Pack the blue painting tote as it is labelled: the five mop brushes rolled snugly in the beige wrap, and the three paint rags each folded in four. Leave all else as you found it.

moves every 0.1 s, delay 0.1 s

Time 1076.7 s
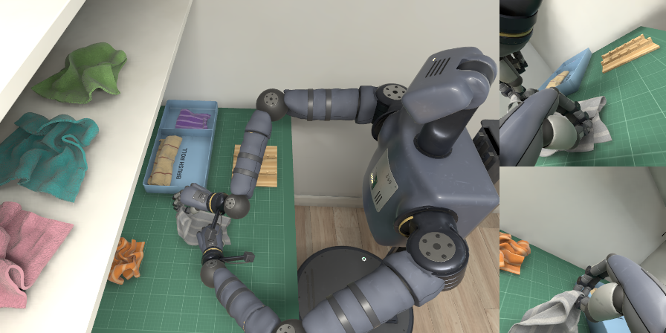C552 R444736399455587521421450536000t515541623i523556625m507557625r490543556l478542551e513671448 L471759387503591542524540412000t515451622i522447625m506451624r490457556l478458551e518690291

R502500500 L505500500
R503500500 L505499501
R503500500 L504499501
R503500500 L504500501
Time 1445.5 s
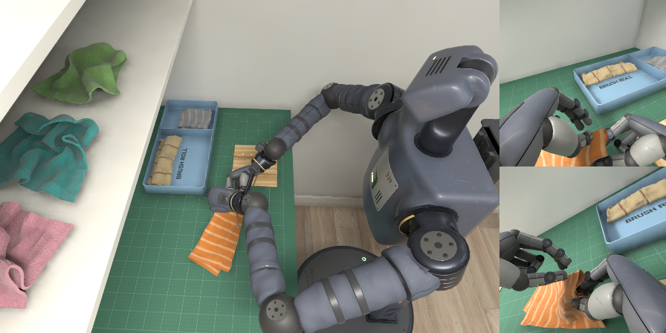C552 R483747415480544412407519531000t515537625i525549625m507550627r490542556l478542551e573709503 L475735412500584554598509485008t515464624i523441625m506441625r490460563l478460556e513687303

Lt500501500r500500502l500500502
Lt500503500i500497500m500497500
Lr500500501
Lt500502500l501500501
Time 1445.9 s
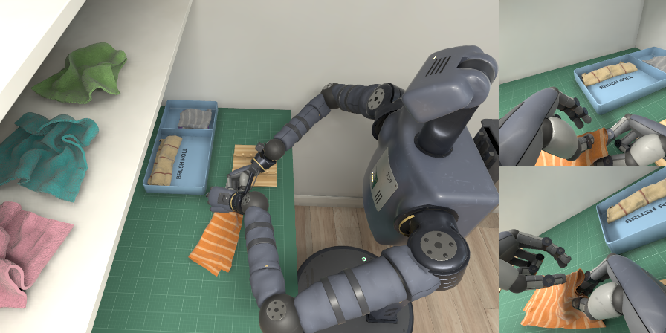C552 R483747414480544412407519531000t515537625i525549625m507550627r490543556l478542551e573709503 L475735412501584554598509485016t515469624i523438626m506438625r490460566l478461558e513687303

hold
hold
hold
R500499499 L501493494e500492493
R500499499501499501500 L500486489500501500500t500501500e500486488
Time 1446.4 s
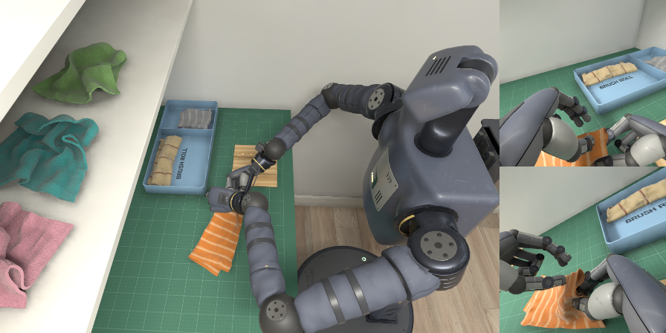C552 R483747415480544412407519531000t515537625i525549625m507550627r490543556l478542551e573709503 L475735412501584554598509485020t515471624i523436626m506435625r490460566l479461559e513687303

R499498499501498502500 L500483486500502501500e501485486
R499498500501498502500 L501485487500502501500i500499500m500499500
R498498500501498502500 L499485486500502501500
R498498500502497503500 L499486485500503501500
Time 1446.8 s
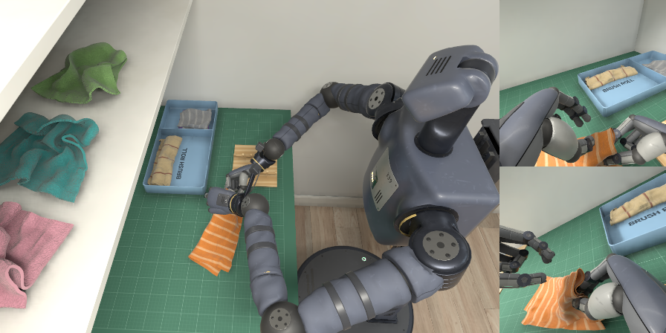C552 R482746414481545412406516529000t515537625i525549625m507550627r490543556l478542551e573708503 L475728406501584554598510482021t514471624i523435626m506435625r490460566l479461559e513681297

R496495498502494505500 L498487483500504501500
R494492497503491507500 L498489482499504502500
R493491497503490508500 L497490480499504502500
R493491497503490508500 L497491480499505502500
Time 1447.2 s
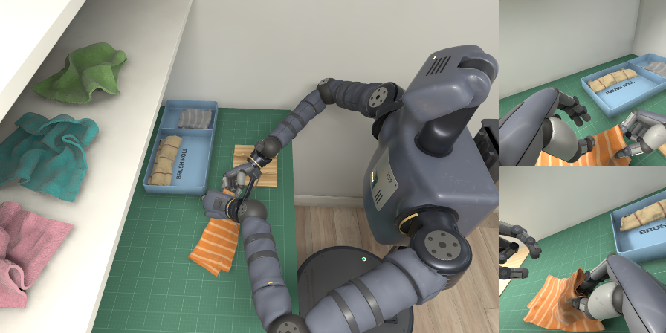C552 R480744413486547413402507519000t515537625i525549625m507550627r490543556l478542551e569705504 L474723398501585553596513477022t514471624i523435626m506434625r490460566l479461559e515676290

R493491497503490508500 L497490480499505502500
R493491497503490508500 L497491481499505502500t501501500i500499500e507482485
R493491497503490508500 L497491481499505502500e508481484
R494491497504490508500 L497491480499505502500e509484485
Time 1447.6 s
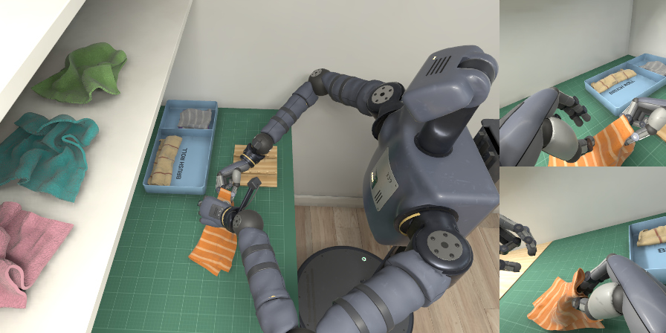C552 R478740412494549413400495504000t515537625i525549625m507550627r490543556l478542551e561696505 L473719390503586552594515470022t515472624i523434626m506434625r490460566l479461559e519670282

R494491497504490508500 L497491480499505502500e509486486
R494490496503490507500 L496492480498505502500m500499500e509487486
R492488497504491507500e488485497 L496494479498506502500e510487487
R491486497505491508500e485480495 L496494478499506503500e511485487
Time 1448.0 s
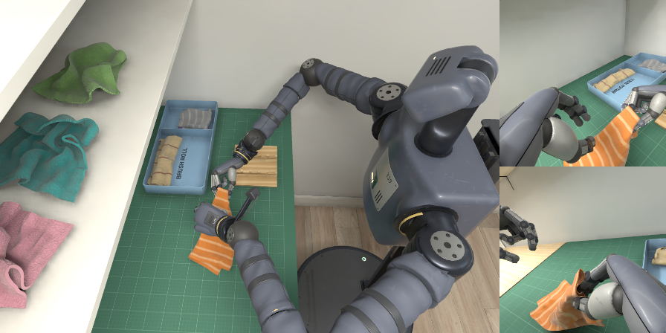C552 R475736411501553415402484489000t515537625i525549625m507550627r490543556l478542551e552685505 L471715381504587549591517462023t515472624i523434626m506434625r490460566l479461559e523664276

R491486496505491509500e483476494 L496495477499506503500
R490482495505492510500e484478493 L495496477499507504500
R491484495505492509500 L494497477499507504500
R491484495505492509500 L494497477499507504500
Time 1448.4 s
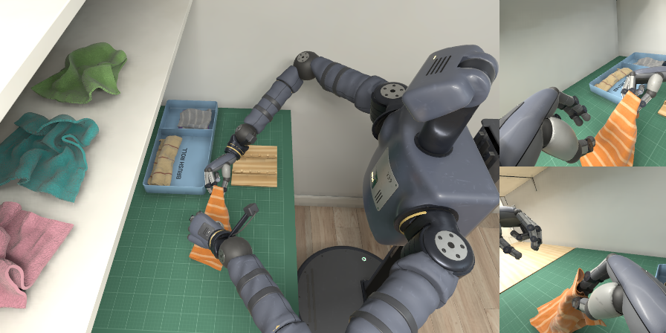C552 R471730409503560420407472475000t515537625i525549625m507550627r490543556l478542551e545676502 L469713371504588548586522453023t515472624i523434626m506434625r490460566l479461559e527657270

R491483496506492509500 L494497477499507504500
R491483496506492509500 L494498477499507504500
R492483496505492508500 L495499478499507504500
R493484496505493508500 L496499479499507504500
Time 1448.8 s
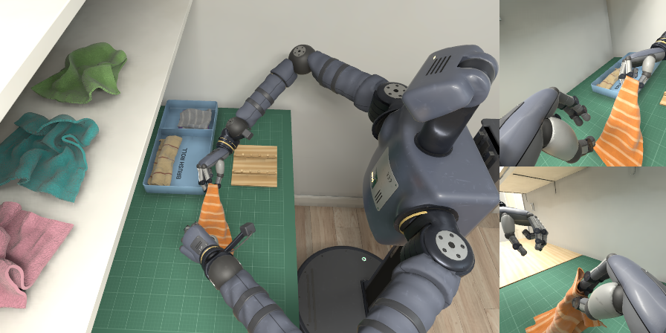C552 R467723408504567426415463462000t515537625i525549625m507550627r490543556l478542551e540668499 L466712361503589546579526445023t515472624i523434626m506434625r490460566l479461559e532657265

R493483498506498508500 L496499482499506503500
R495483498507504508500 L497499485499505503500
R496483499507507508500 L497499487500504503500
R496483500508507508500 L498500487500503502500
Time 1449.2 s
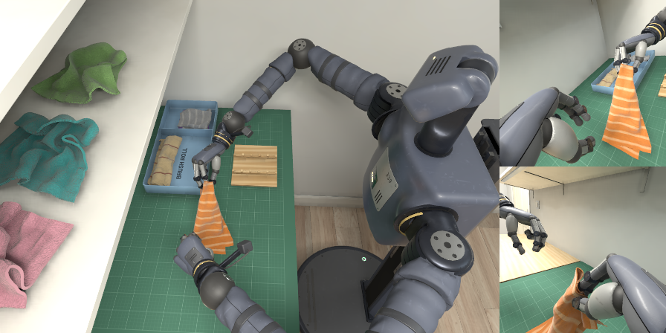C552 R464716407496574433420457458000t515537625i525549625m507550627r490543556l478542551e539662498 L465712353503589545573529438023t515472624i523434626m506434625r490460566l479461559e536664261

R496483500508507508500 L498501487499503502500
R496483499507507508500 L497501487499503502500
R497483499507507508500 L497501488500503502500
R497484500507507508500 L498502489500503502500
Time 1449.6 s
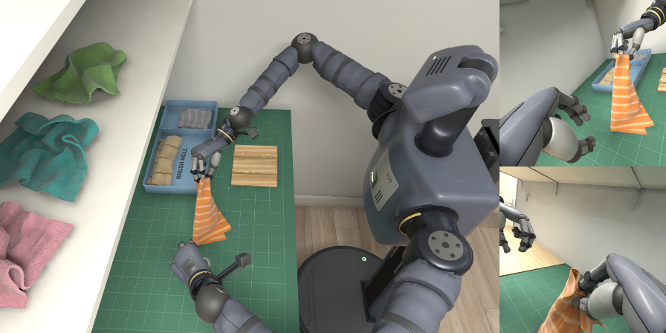C552 R462709407480579443421452461000t515537625i525549625m507550627r490543556l478542551e541658500 L463712348502590544569531435023t515472624i523434626m506434625r490460566l479461559e538667260

R497483501508507508500 L497501489500503502500
R497484501508508507500 L497502489500503502500
R497485501507509505500 L498502490500503502500
R498487502506510503500 L498502491500502502500
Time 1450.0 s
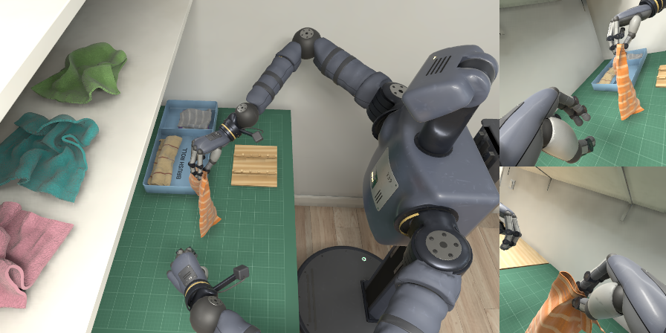C552 R460702408465583455422448464000t515537625i525549625m507550627r490543556l478542551e542654500 L462713343501590544565533432023t515472624i523434626m506434625r490460566l479461559e540670259

R498488502505511501500 L498502493500502501500
R499488502505512500500 L498502494500502501500e500500500
R499489502505512500500 L499503494500502502500
R498489503506512500500 L499503493500502502500
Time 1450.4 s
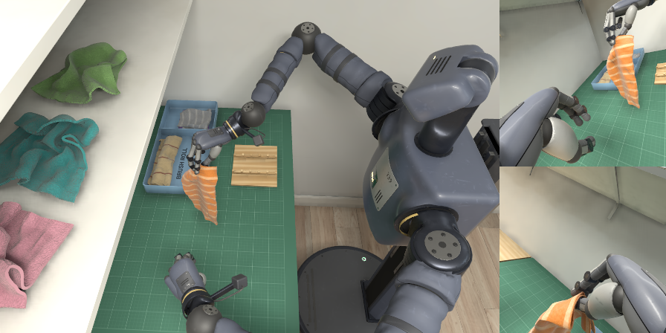C552 R459697409458585468418449474000t515537625i525549625m507550627r490543556l478542551e541648498 L461714340501590544562534430023t515472624i523434626m506434625r490460566l479461559e541671258

R499488503506512499500 L499503494501502501500
R499488503505512499500 L498503494501502501500
R499489503505512500500e494483487 L498503494500502501500
R499489503505512500500 L498503494500502501500
